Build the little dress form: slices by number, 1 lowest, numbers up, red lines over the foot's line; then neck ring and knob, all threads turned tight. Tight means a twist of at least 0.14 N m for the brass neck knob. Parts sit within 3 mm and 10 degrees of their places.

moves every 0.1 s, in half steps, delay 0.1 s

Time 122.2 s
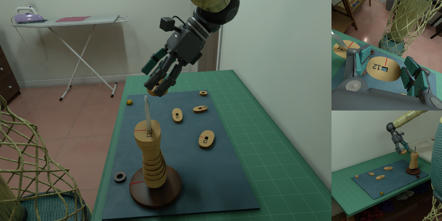C533 R491555380431571489485500599081e470455305

R486412413498512501500
R486442392500510503500
R489476392500508503500
R494500414500506503500
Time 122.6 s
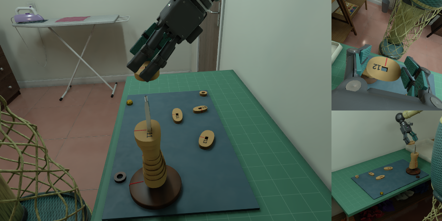C533 R487539359430571495493500600081e459443285

R498506447498502501500
R499504480
hold
hold
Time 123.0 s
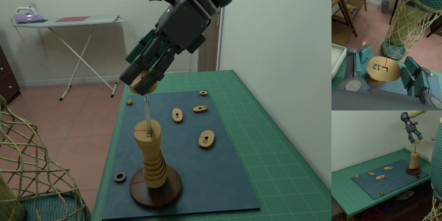C533 R487540350429571496495500600081e453443276

hold
R502518499
R500538500
R500556503
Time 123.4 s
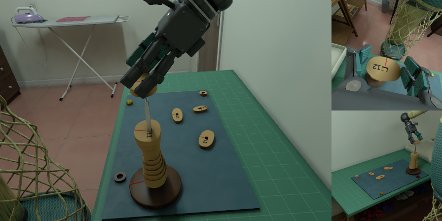C533 R487543350429571496495500600081e454443276

R500568503502500499500
R498580501
R500582500e518552509
R500570500e515544509
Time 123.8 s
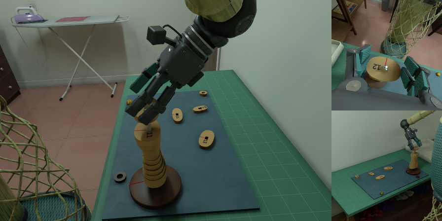C533 R487559350429571496495500600081e457451279

R498550501
R498524501
hold
R498498501500500500500
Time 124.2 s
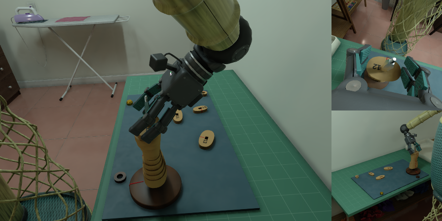C533 R487568350429571496495500600081e460458280

hold
R500500500500500500513
hold
R498498501
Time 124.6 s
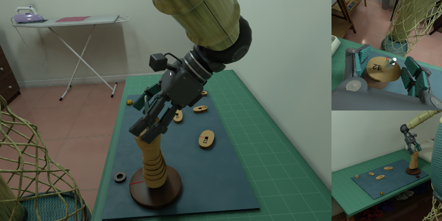C533 R487568350429571496495500600090e460458280

hold
R501496502
R514484501
R531470503500498500500
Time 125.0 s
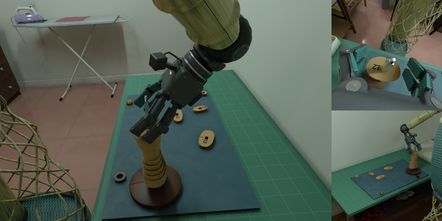C533 R487567350429571496495500600094e460458280

R554454510500492500500
R573448520500484500500
R587464540500474500500
R591490557498466501500
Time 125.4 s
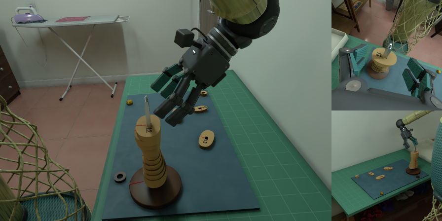C533 R501557352430571491486499599094e463455287

R584520568497458500500
R574540574499454498500
R562556576500452500500
R553568573499452498500
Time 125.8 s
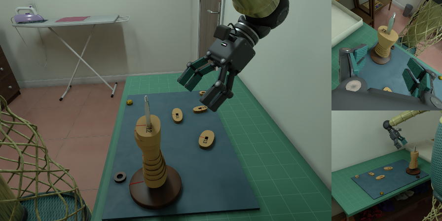C533 R519562367436570469456499590094e474462314

R542580569500452497500
R535588567500450497500
R526592564500450497500
R519596564500452497500
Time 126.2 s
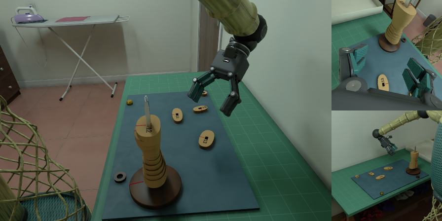C533 R528580382451570448427499568094e478476341

R514600561499456498500
R510600559499460498500
R508584548500468497500
R505560535500478497500
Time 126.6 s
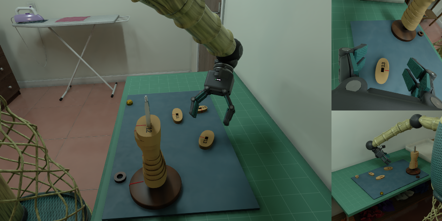C533 R532601395469570435410500543094e476493362

R501530517502488499500
hold
hold
hold
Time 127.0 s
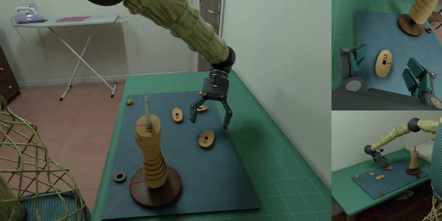C533 R532606398474570434407500536094e474499369

R495516488502500499466
R491530476
R491532476
R494528484
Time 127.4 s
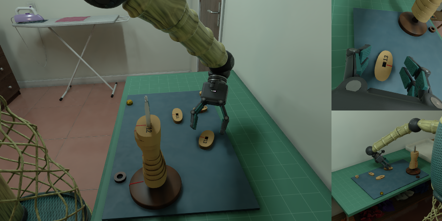C533 R531610395474571434407500536069e474500366

R495520491
R497512497
R499504498
R500502500
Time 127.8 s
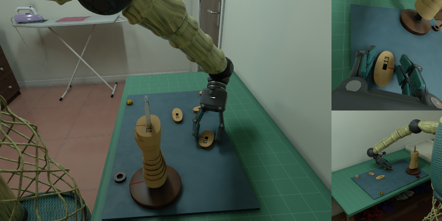C533 R530614393474571434407500536060e474503365

hold
hold
R498498501499500498480
hold
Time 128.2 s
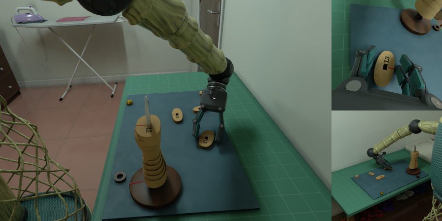C533 R530615393474571434407500536060e474503365

hold
hold
R500496500
R500478500
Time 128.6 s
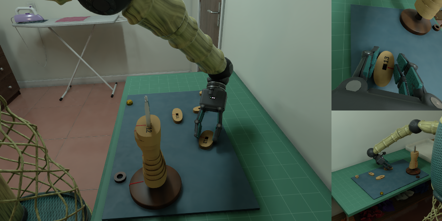C533 R530614393475571434407501536045e474503365

R499452498500498500500
R491420489501494502500
R485394479501492502500
R477382469500490500500
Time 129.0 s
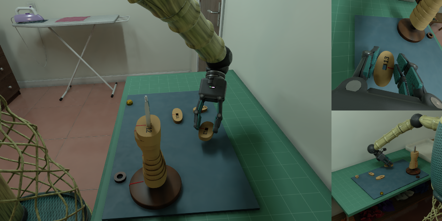C533 R529601391477571433406501533045e476492361

R471384464498488501500e503376441
R465388461498486501500
R462390456500486503500
R458392452500484503500
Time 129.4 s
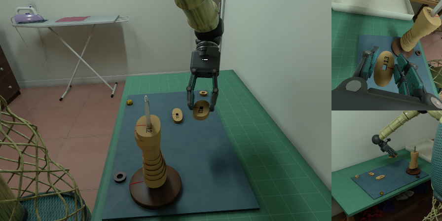C533 R522576384485571431403501522045e477465347

R455396449497484503500
R451400447497486503500
R447404445498486501500
R442412439498486501500
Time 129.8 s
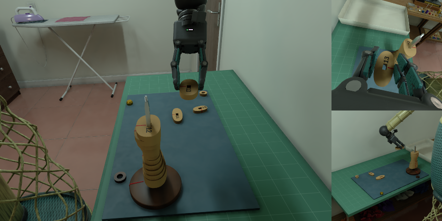C533 R512554372494571430400501510045e472442332

R436420431498486501500
R431434425498486501500
R428446425498488501500
R438462437498492501500
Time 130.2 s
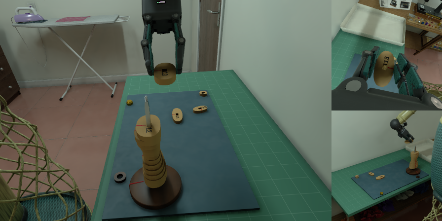C533 R497538357502571429400501498045e462423314

R456476453498496501500e471480446
R477490475e487494469
hold
R501500502498500501500
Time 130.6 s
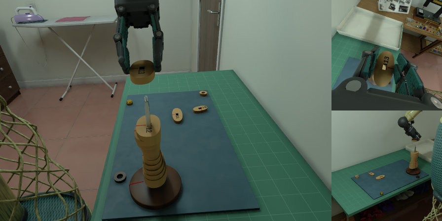C533 R489533349504571429400501495045e455417302

hold
R500504500
R500532500
R501560502
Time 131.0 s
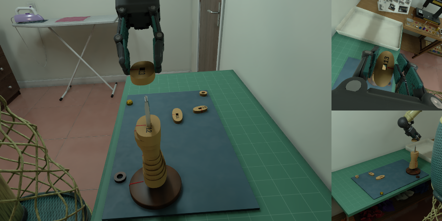C533 R489535349504570429400501495045e455418302

R503564503
R501552502
R498542501
R497542500
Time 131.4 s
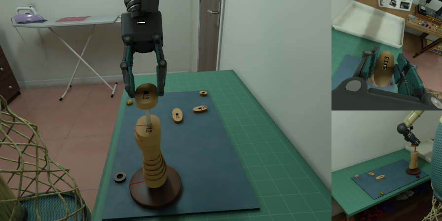C533 R490548349504570429400500495045e460425306

R498554501
R501562502
R501554502
R498536501e511530501
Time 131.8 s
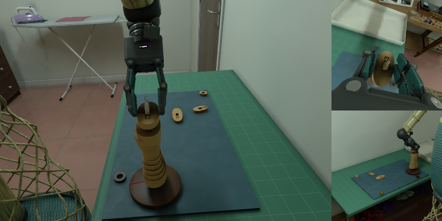C533 R490560349504570429400500495046e465432309

R498518501e505518496
hold
hold
hold
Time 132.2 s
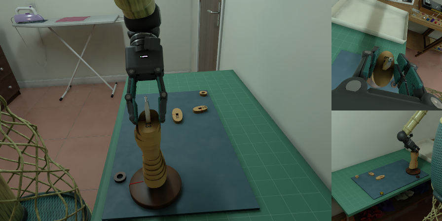C533 R490563349504570429400501495045e466436310

R500498500500500500513
hold
hold
hold
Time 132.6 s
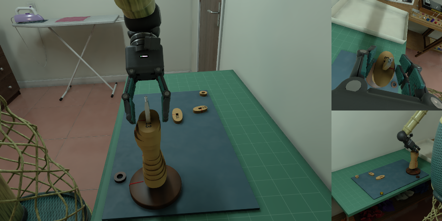C533 R490563349504570429400500495059e466436310

R498490510
R498476525
R499458550
R499446578
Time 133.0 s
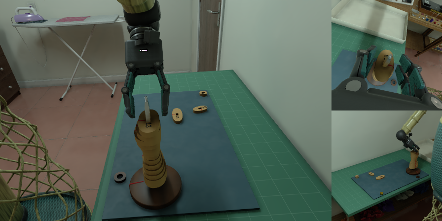C533 R490560353504570429400500495059e466435311

R504456603
R510486619498502501500
R518518625
R524542620
